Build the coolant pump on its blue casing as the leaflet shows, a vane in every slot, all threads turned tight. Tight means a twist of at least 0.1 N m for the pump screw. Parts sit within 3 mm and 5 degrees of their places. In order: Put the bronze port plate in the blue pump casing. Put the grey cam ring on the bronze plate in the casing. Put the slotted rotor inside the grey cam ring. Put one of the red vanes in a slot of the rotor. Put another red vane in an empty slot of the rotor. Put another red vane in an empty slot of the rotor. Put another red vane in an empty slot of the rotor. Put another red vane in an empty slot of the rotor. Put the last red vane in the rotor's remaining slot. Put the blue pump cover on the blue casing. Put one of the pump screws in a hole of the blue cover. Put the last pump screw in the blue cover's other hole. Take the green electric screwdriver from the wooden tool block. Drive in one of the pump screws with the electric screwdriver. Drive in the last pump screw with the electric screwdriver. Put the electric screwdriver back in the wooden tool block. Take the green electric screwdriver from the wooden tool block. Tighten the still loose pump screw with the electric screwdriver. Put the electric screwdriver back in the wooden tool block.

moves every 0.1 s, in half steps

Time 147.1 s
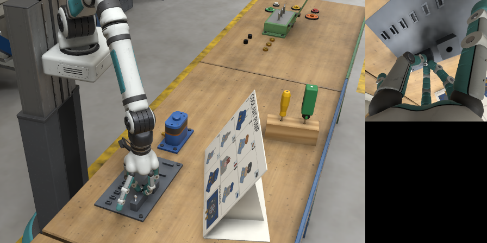C533 R477741521500600500597500475009t500488646i606466635m506507644r492514647l393465634e445603584

Ri494502505l506502505
Ri494502504l506502504
Ri494502504l506502504
R498494504l506502504
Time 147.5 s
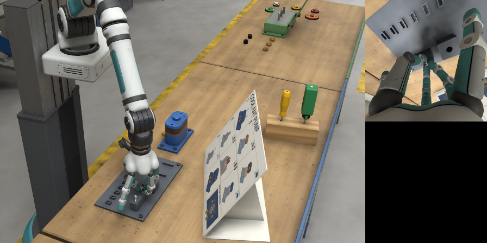C533 R477741521500600500597500475008t500488646i599468640m505507644r492514647l401468640e445603584

Ri495502503l507502504
R498494501i494502503l507502504
hold
Rt500503499i496501502l505502502
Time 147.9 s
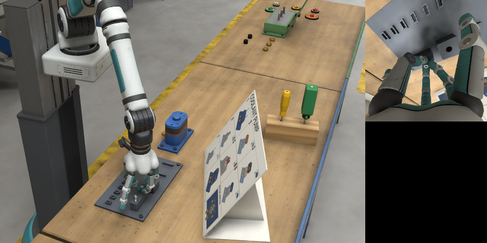C533 R476740521500600500597500475002t500492643i593470643m506507644r494508645l408470644e445603584

Rt500500501i496501502m499499499r501499499
Ri497501501
R499498503t500502499
Rr501499500l499500500
